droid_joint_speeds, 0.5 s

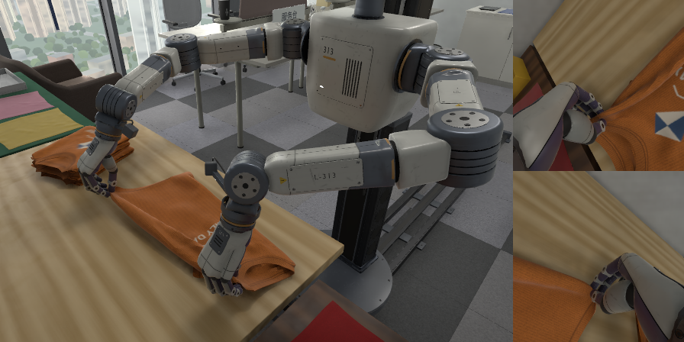R joints 84 38 -91 70 -111 62 -140, 701 -253 857, -16 1 -99, 99 -5 -16, 0, tips 16 43 123, 21 57 126, 4 56 125, -12 51 122, -28 53 109. L joints 90 33 -100 78 80 -68 46, 633 166 855, -34 2 -94, -94 5 34, 2, tips 16 -43 122, 21 -60 125, 4 -60 124, -12 -57 122, -27 -58 109. Torso joints 631. Base. Camera 897 537 1387, -55 -63 -55, -75 66 0

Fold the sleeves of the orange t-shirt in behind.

[-0.09, -0.13, 0.00, -0.27, 0.01, -0.14, -0.11, 1.00, 0.000, 0.000, 0.000, 0.000, 0.000, 0.000, 0.000, 0.000, 0.000, 0.000, 0.000, 0.000, 0.000, 0.000, 0.000, -0.08, -0.10, 0.01, -0.21, 0.00, 0.06, -0.10, 1.00, 0.000, 0.000, 0.000, 0.000, 0.000, 0.000, 0.000, 0.000, 0.000, 0.000, 0.000, 0.000, 0.000, 0.000, 0.000, 0.000, 0.000, 0.000, 0.000]
